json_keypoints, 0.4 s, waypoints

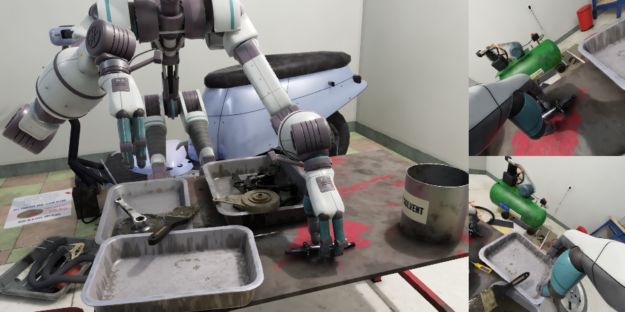R 795 -171 821, 0 0 -100, 100 0 0, 56, tips 22 20 153, 30 96 155, 6 97 155. L 907 211 584, 0 0 -100, -100 1 0, 33, tips 21 -31 153, 30 -84 154, 5 -85 154. Camera 1605 -156 1096, -91 22 -35, 26 97 -5
{"right": {"points": [794.4, -170.7, 940.8, 756.7, -170.7, 820.8, 832.4, -170.7, 820.8], "thumb": [21.7, 20.2, 153.3], "index": [29.7, 95.8, 154.8], "middle": [5.9, 96.7, 155.0]}, "left": {"points": [906.9, 210.8, 703.5, 880.2, 210.8, 583.6, 933.1, 210.3, 583.5], "thumb": [21.4, -31.0, 153.4], "index": [29.6, -84.0, 154.3], "middle": [5.2, -84.7, 154.3]}}

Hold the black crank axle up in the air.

{"right": {"points": [794.4, -170.7, 940.9, 756.5, -170.7, 820.8, 832.4, -170.7, 820.9], "thumb": [21.7, 20.0, 153.2], "index": [29.7, 95.6, 154.8], "middle": [5.9, 96.5, 154.6]}, "left": {"points": [906.8, 210.8, 703.9, 886.0, 210.8, 583.9, 927.3, 210.5, 583.8], "thumb": [21.4, -38.8, 152.7], "index": [29.6, -79.6, 154.6], "middle": [5.7, -79.9, 154.3]}}
